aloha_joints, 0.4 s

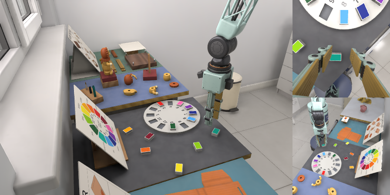R joints 61 41 121 -1 17 -2, 350 -573 73, 0 -2 -100, -85 -53 1, 55. Torso joints 158. Base. Camera 854 113 664, -24 -83 -50, -95 30 -6
[1.059, 0.716, 2.108, -0.020, 0.299, -0.030, 0.31, 0.158, 0.000, 0.000, 0.000]

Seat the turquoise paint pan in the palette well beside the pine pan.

[1.038, 0.726, 2.165, -0.017, 0.253, -0.114, 0.31, 0.158, 0.000, 0.000, 0.000]
